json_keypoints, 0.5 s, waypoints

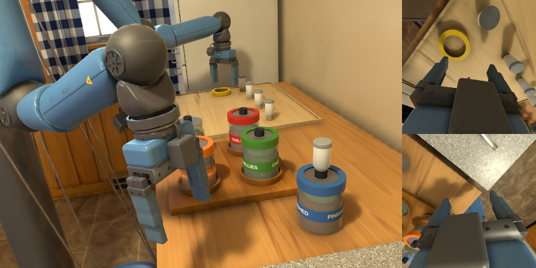R 371 -430 125, 11 -8 -99, -60 -80 0, 94. L 524 470 75, -1 -1 -100, 70 -72 0, 94. Base. Camera 416 -826 410, -1 92 -39, 99 -4 -10
{"right": {"points": [356.9, -420.3, 243.8, 404.6, -384.8, 125.0, 336.4, -476.0, 124.9]}, "left": {"points": [524.5, 470.8, 195.4, 563.3, 429.1, 75.4, 483.8, 510.9, 75.4]}, "base": [0.0, 0.0, 0.000]}

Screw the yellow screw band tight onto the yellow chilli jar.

{"right": {"points": [356.8, -420.3, 243.7, 404.6, -384.8, 124.9, 336.3, -476.1, 124.9]}, "left": {"points": [524.3, 516.6, 179.6, 574.5, 490.3, 59.4, 472.6, 541.5, 59.8]}, "base": [0.0, 0.1, 0.000]}
